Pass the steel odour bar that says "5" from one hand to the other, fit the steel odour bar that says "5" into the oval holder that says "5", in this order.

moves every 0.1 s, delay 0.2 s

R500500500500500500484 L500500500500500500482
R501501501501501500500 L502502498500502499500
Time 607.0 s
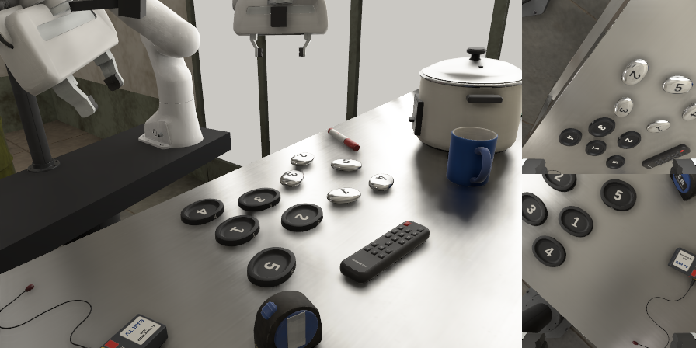C525 R452535382540592505496507400080e316474402 L510543492496597476599501488080e401482549

R504502503502502501500 L505505494500506497500
R507503505504504502500 L508508490501510494500
R508504507505505503500 L510511488501513493500
R507505507505505503500 L511512487501515492500
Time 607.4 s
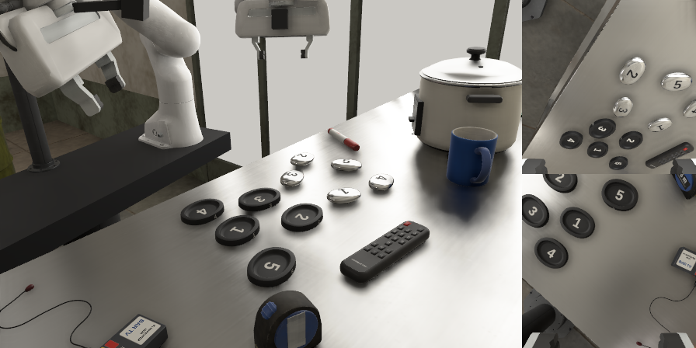C525 R454535383539592507492510401064e318474402 L512545490498597477598497479069e403482548

R509505509505505503500 L513513487501515491500
R509505509506506503500 L511513487501515491500
R510505508506506503500 L511513487501515491500
R510505509506506503500 L511513487502516491500e506507489
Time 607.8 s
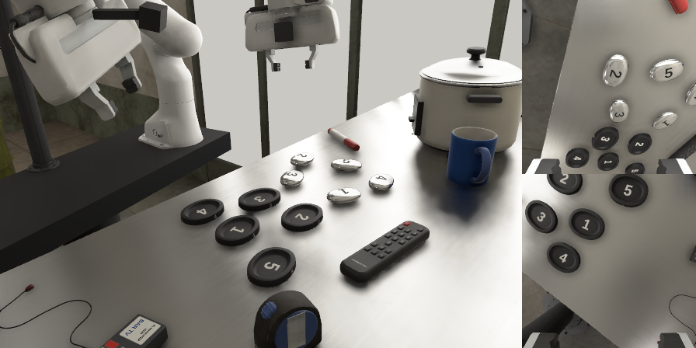C525 R457538387534593511483518403064e324472403 L517551484505598479589486456062e407482545

R510505509506506504500 L511513488503516492500e506508488
R510505509506506504500 L511513488503515492500
R510505509505506504500 L511514489502515492500
R509505508505506504500 L509514489503515491500
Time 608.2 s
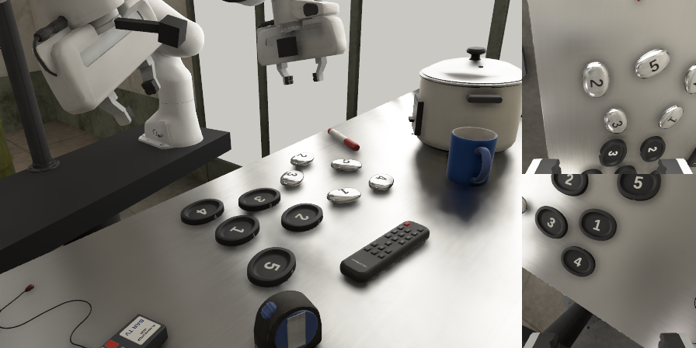C525 R461540391530594517472525407064e330471404 L522556479512598482573479435062e410485540

R509505508505506504500 L510514490504515491500
R509505509506506504500 L509514490504515492500
R510505509506506504500 L510514491504515492500
R509505508505506504500 L508514490504515492500
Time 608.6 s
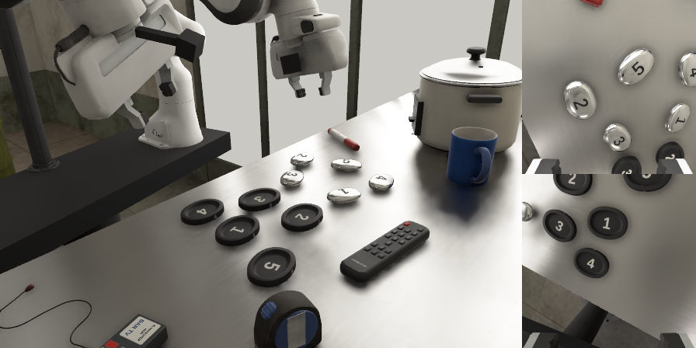C525 R465542395525594522462531413064e337470405 L527563474520597484553476418062e413489536

R509505508505506504500 L507514491505515493500
R510505509505506505500 L508514492505515493500
R510505509505506505500 L508514492505515492500
R509505509505506505500 L507515492506514492500
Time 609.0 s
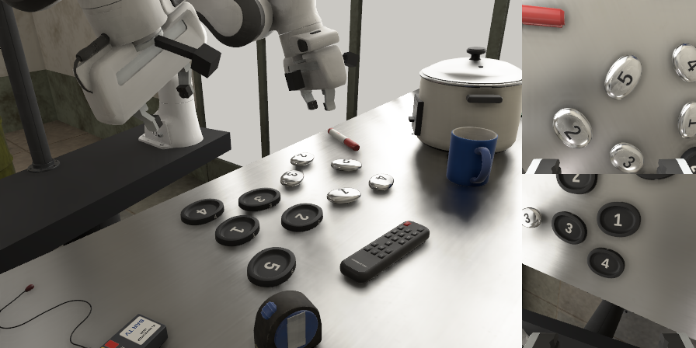C525 R469545399521594527451534420064e344470406 L531569470527595486529479407062e416493532

R509505508505506505500 L507515492506514493500
R510505508504505505500 L507515493506515493500
R510505508504505505500 L507514494506515493500
R509505508504506505500 L505514494507514494500
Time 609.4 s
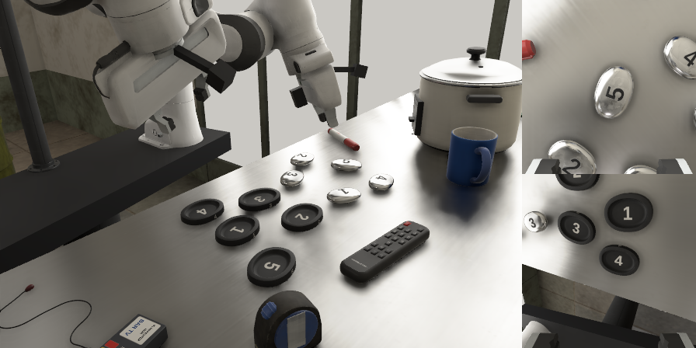C525 R473547403515593532441535427064e350472405 L534575467534593489504487401062e418497528

R508504507504505504500 L505513495506512494500
R507503507504504503500 L504511496505510495500
R505504505503504503500 L503509496504508496500
R504503503502502502500 L503506498502505497500
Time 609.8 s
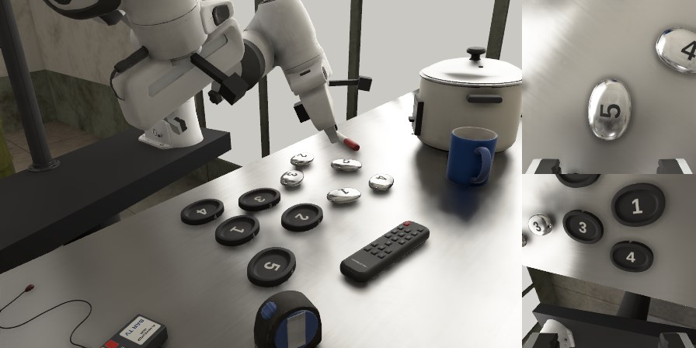C525 R477549407512592537433535434064e355475402 L536581465540591491484497401062e419502525

L501502500501502499500
R500500500500500500500
hold
hold
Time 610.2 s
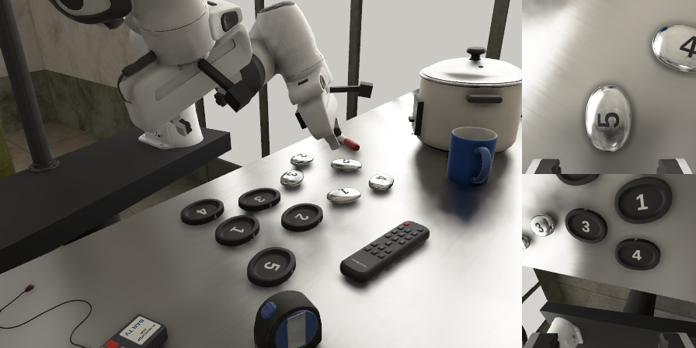C525 R478549407510592538431534436064e356476402 L537583464541591492479500402062e420503525

hold
L502512500
L504524500
L505528500
L504522500
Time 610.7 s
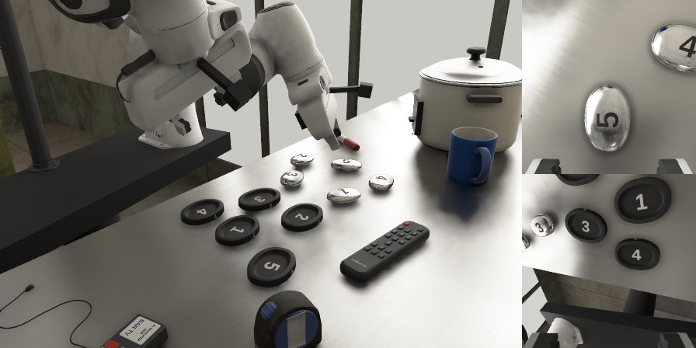C525 R478549407511592538431534436064e356476402 L538586464541591492479500402062e421505523

L503517500
L502513500
L501507500
hold
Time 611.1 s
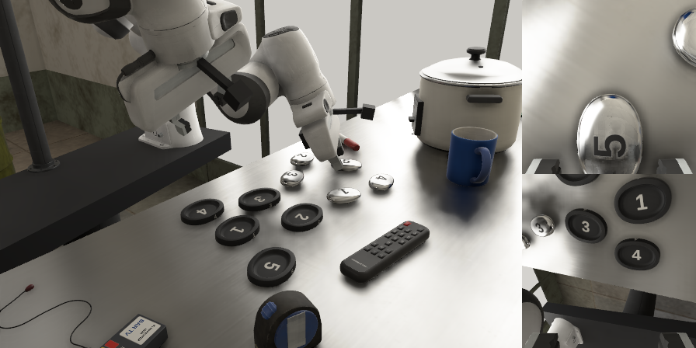C525 R478549407511592538431534436064e356476402 L539595464541591492480500402062e424509521

hold
hold
L500500500500500500494
hold
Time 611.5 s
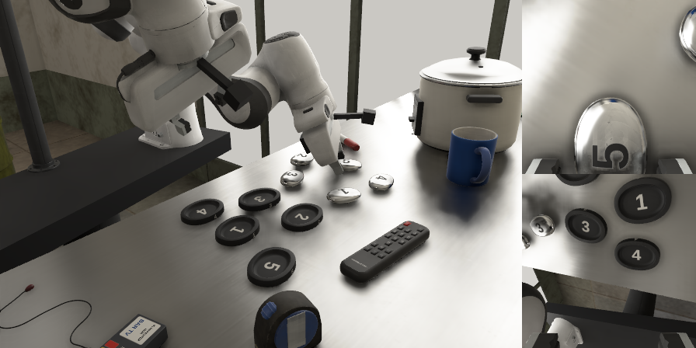C525 R478549407511592538431534436064e356476402 L539596464541591491480500402062e424510521

hold
hold
L500500500500500500494
hold
L500500500500500500494
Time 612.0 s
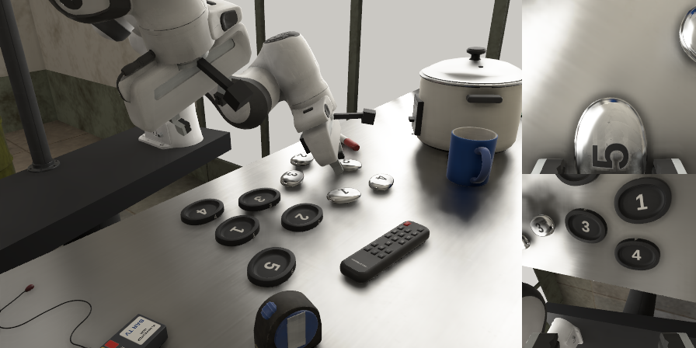C525 R478549407511592538431534436064e356476402 L539597464541591491480500402050e424510521

hold
L500500500500500500494
hold
R501500501500501501500 L500498500
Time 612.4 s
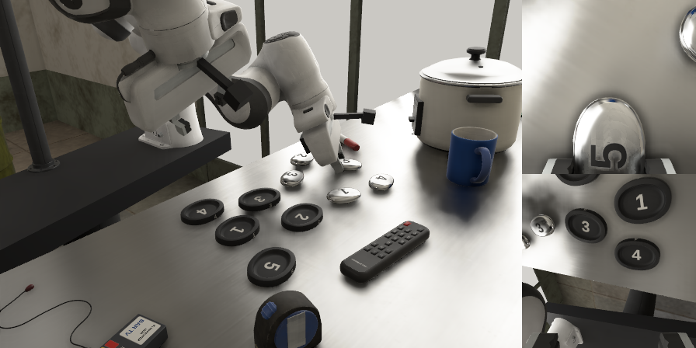C525 R478549407511592538431534436064e356476402 L539597464541591491480500402043e424510521

R503501503501502502500 L499487499500502500500
R506503506503503503500e509503500 L497476498500505500494
R508505507504505505500 L494474497499510501500
R510505509504506506500 L491479495499514501500
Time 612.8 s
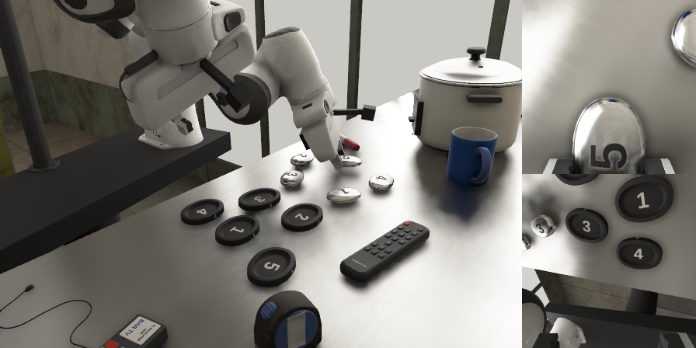C525 R479550409509591540428534439064e358477402 L539591464541591490476500403043e423506523

R511505509504507507500 L489481494499516501500
R510506510504507507500 L485481492498517501500
R511506510504506507500 L484483492498518501500
R511506510504506507500 L482484491498518500500
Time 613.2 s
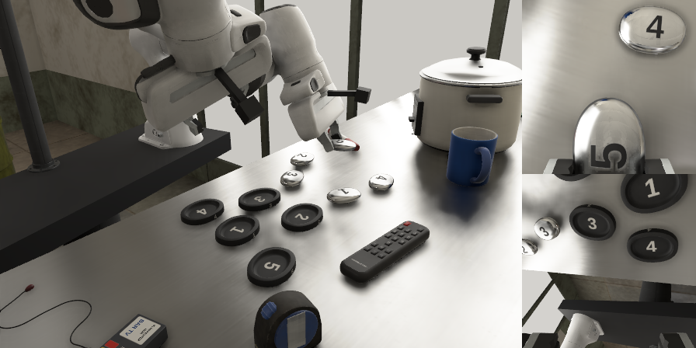C525 R484552413504590544419529449064e364481400 L534582461536591478453498412043e424495529

R512506510504506507500 L480486490498517499500
R511506511504506507500 L477486489497517499500
R511506510503507507500 L476487488496517499500
R511506509503507508500 L474489488496517499500
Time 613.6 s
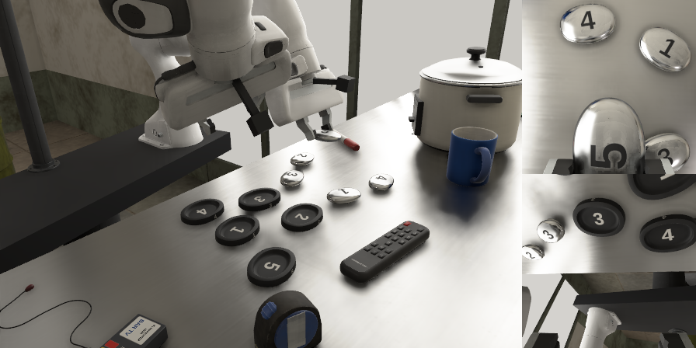C525 R488555418498587549412521458064e372486398 L525575456529589466430496429043e425486536

R511505510504506508500 L472490487497517498500
R511505509504505507500 L470491485496516497500
R510505509503505506500 L467492484496516497500
R509505509502505506500 L467493485496516497500
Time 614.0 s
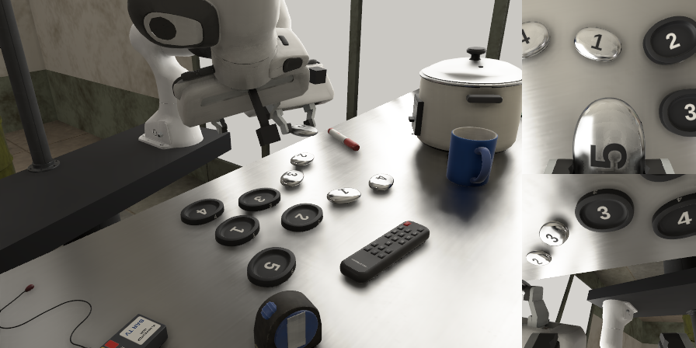C525 R493557422492584554406512468064e379492398 L513571450522586454414495450043e426480543

R507504507502504506500 L469495485496515497500
R507503506502504506500e510512498 L472496487496512497500
R506504505502503504500e508511498 L476497489497510497500
R505503504501502503500e507508500 L482498491498508498500
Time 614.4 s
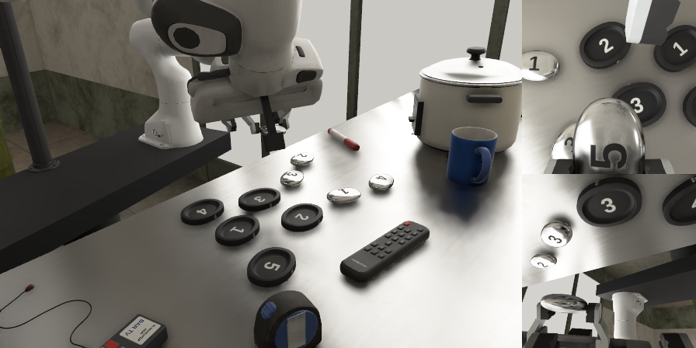C525 R496559426488581557403503476064e384497399 L499568443515582445404498471043e426477546

R503501503 L490499495
R501500501500501501500 L497499499499501500500
hold
hold
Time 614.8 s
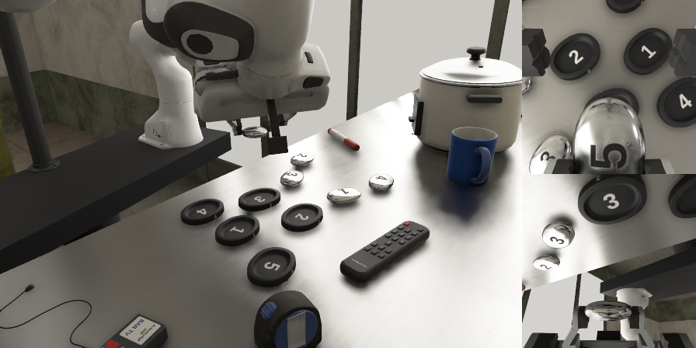C525 R498560427487580558402500478064e386499399 L494567440513580442403500478043e425477547

R498506508e498502496
R497512515e496504493
R497513517e497503495
R497510514
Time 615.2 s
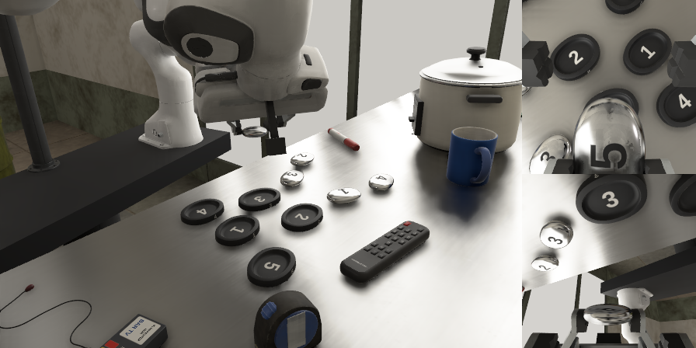C525 R497563430487580558402500478064e385500397 L495568440513580442403500478043e425477547

R497508512
R499506508
R499503504
hold
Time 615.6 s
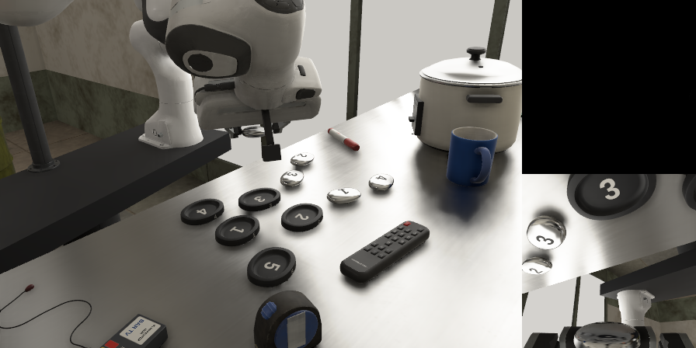C525 R495566435487580558402500478064e385500397 L495568440513580442403500478043e425477547

hold
R500500500500500500494 L500500500
hold
hold
hold
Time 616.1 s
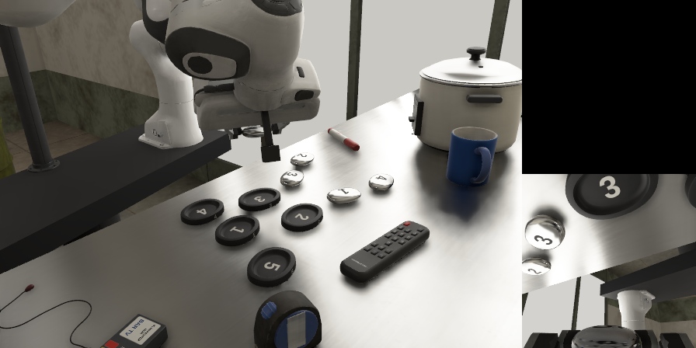C525 R495566436487580558402500478064e385500397 L495568440513580442403500478043e425477547

R500500500500500500494
hold
R500500500500500500494
hold
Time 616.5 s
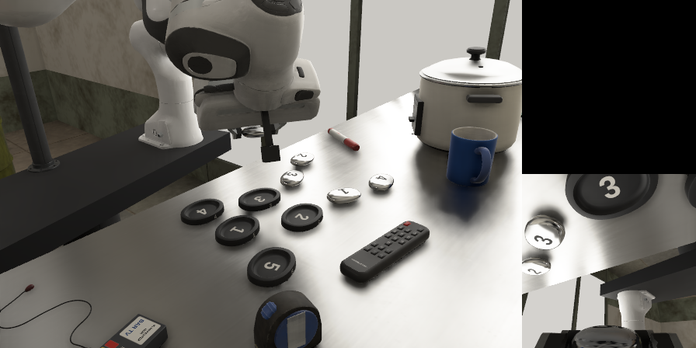C525 R495566436487580558402500478052e385500397 L495568440513580442403500478043e425477547

R500500500500500500494
hold
R500500500500500500494
hold
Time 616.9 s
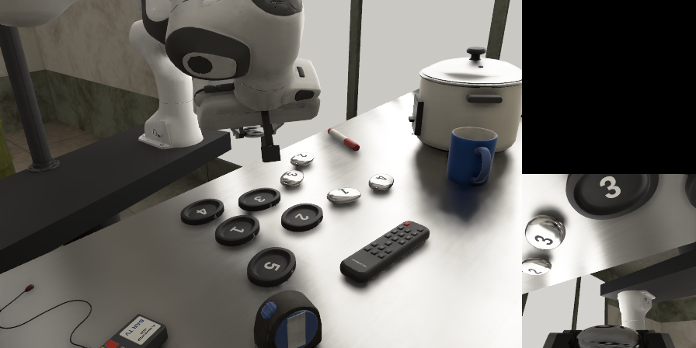C525 R495566436487580558402500478043e385500397 L494568440513580442402500478043e425477547

hold
L500500500500500500521
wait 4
R500500500
R501499494500502500500 L499500506
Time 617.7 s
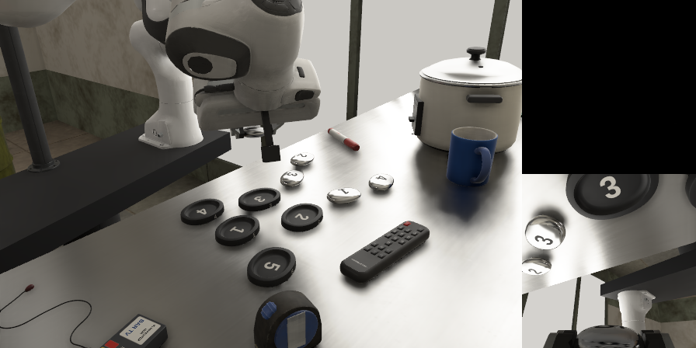C525 R495567436487580558402500478043e385500397 L495568440513580442402500478064e425477547

R503498483499506500500 L497498516
R504498470498511500500 L496494527501500500500e507483525
R504499460497514501500 L495490536503500499500e510479535
R503501461497512501500 L495489534503499499500
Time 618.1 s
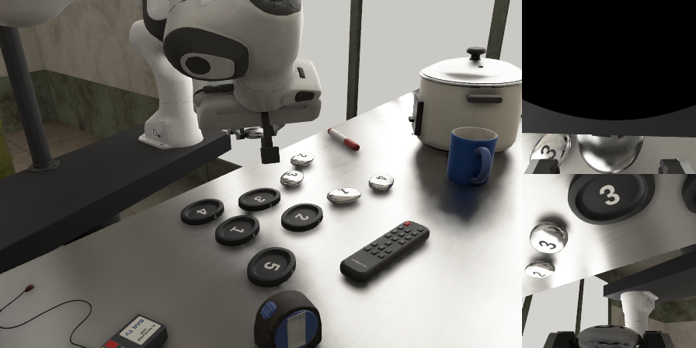C525 R496566431490581558401500484043e383499395 L493567445513580442402500478064e427473553

R501502473498508500500 L496491522503499500500
R501503483499505499500 L498493513504500500500
R500502485499505500500 L500493512504500499500
R500502485499505500500 L499493512503500499500
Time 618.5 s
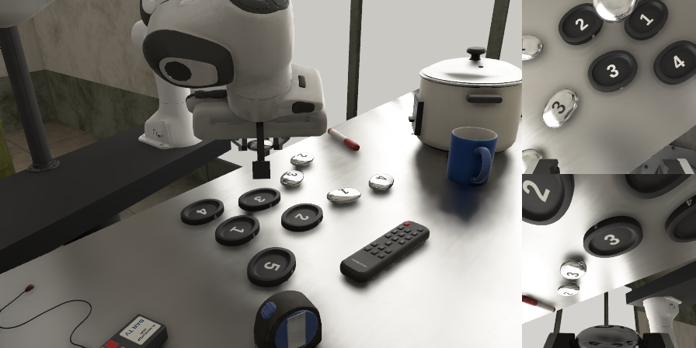C525 R498567416499583556400499500043e381499393 L491562457514583446403502477064e430466566

R501502485499504500500e498498500 L499493512503500500500
R501503485499504500500 L499493512503500500500
R501503484500505500500 L499494512503500500500
R499506482500506500500 L497494512503500500500
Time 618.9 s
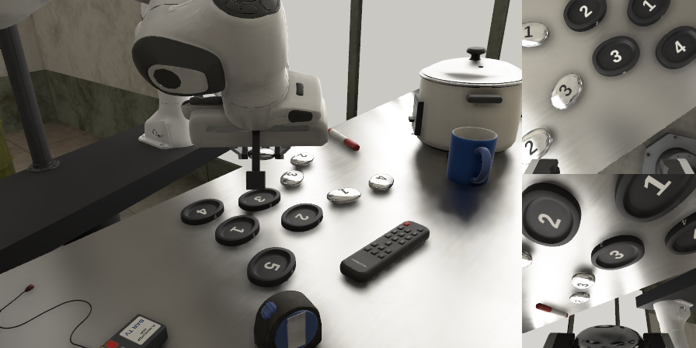C525 R499568410503584554400499507043e380499392 L491559462515585450403504477064e436464576

R499507480500506500500 L498493513503500500500
R500506481499506500500 L499490513503500499500
R500506480499506500500 L499491513503500499500
R500511473499509500500 L498490515504500500500
